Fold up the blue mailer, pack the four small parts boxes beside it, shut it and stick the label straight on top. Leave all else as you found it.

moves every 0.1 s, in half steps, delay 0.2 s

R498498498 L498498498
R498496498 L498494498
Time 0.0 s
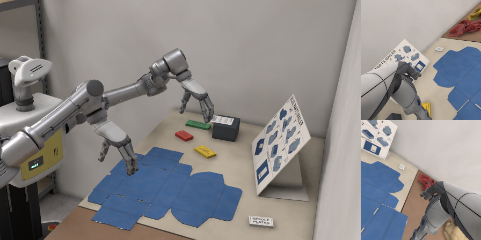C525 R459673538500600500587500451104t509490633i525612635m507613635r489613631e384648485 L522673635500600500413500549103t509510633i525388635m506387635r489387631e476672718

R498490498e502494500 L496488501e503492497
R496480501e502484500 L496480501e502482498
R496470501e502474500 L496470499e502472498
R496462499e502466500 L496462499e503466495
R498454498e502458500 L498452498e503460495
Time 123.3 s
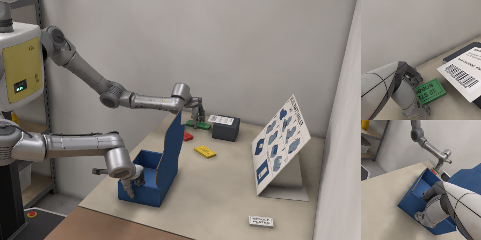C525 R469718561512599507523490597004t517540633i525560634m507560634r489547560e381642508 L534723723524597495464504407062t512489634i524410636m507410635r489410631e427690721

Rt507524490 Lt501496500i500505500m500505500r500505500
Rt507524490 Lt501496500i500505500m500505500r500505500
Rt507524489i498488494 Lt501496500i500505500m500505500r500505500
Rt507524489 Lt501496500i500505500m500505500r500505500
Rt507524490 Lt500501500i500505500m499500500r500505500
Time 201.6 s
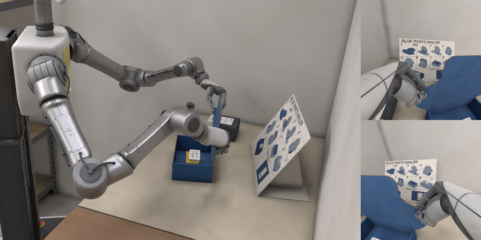C525 R541680588511577563599500483000t517542633i525555635m507555635r489554632e438677517 L546680666503577436400500496000t517458633i525445634m508446635r489446631e445678735

R478498509500538500500t504537480 L478500496497462501500t503464481m498513492
R479500512502538501500t504537480r500492496 L478500494499462502500t503464481i495517491
R480500515502540501500t504537480i495481490 L478500491500460500500t503464481
R480500515500540500500t504537480 L478502490500460500500t503464481m503512494
R479502516500540500500t504537480 L478504490499460502500t503464481i497518490
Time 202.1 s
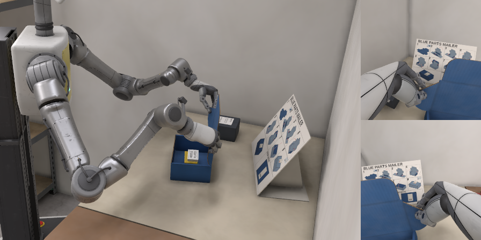C525 R536680589532576556587500451000t517542633i525555635m507555635r489554632e437688527 L541680665524577441407500462000t517458633i524445634m502446635r488446631e440687728

R480504519499538502500t504537480 L479504488499462502500t503464481m501512493
R481504522499538502500t504537480 L477504487499462502500t503464481m496514492e503512457
R479506525502538501500t504537480 L476506482500460500500t503464481i496517491e508502469
R475508534502538501500t504537480 L471508473500460500500t503464481m500513493e514496471
R470512539499532502500t504537480 L465512467499468502500t503464481e513494477
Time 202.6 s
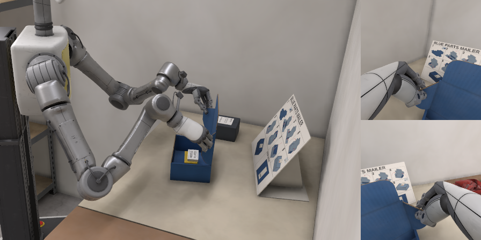C525 R532680592550576541564499424000t517542633i526555635m507555635r489554631e441695541 L537680663544576452426500433000t517458633i525445634m506446635r489446631e439691717

R468518540499520502500t504537480m499489494r500494497 L464518469499480502500t502464481i497518491e506498483
R475518534501510503500t504537480 L471520477501490503500t502464481i497519490m504511494e500504487
Rt504537480i494479489m498489494 Lt502464481i497521490r500501500
R499510515t504537480r499500500 L498510490t502464481i497522489m501511493r500499501
Rt504537480m497488493r500501500 Lt502464481i497520490m496514492r500501500
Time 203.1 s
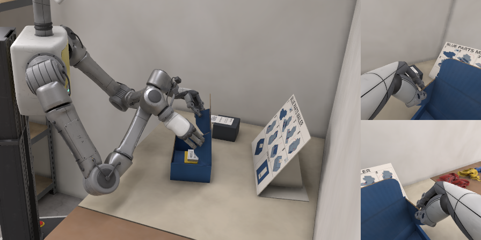C525 R525682597558576530545500411000t517542634i526557635m509555635r489549629e442699552 L529682658554576463443501418000t517458633i524443634m509445636r489451629e440691713

R509506504498488504500t504537480 L510506498500512504500t502465481
R523500489498476504500t504537480e497482456 L525500512500524504500t501465481i497521489m501511494
R532496480499466502500t504537480r500499500e493474437 L534496521501532503500t501464481e500490538
R532494480499462502500t504537480m497489494 L536496522499534502500t501464481i497520490r500502499
R528496483499464502500t504537480r500498499 L531496519499534502500t501464481
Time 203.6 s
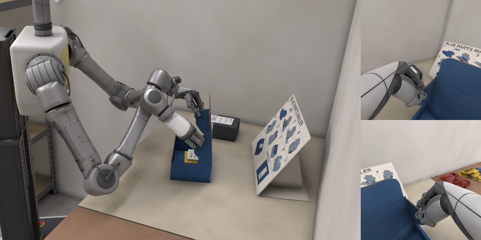C525 R527682595555576534553500415000t517542633i526556635m509555635r489550629e441696545 L532681660549576459435500424000t517458633i523444634m505447635r489451629e441690718

R527496482500466500500t504537480i495480490r500496498 L529496518500534500500t501464481i496518491m502510494
R520496485500472500500t504537480 L522498515500528500500t501463480
Rt504537480m499490495 L509498509t501463481i495517492
Rt504537480 Lt501463480i494516492
Rt504537480 Lt501463481r501505498
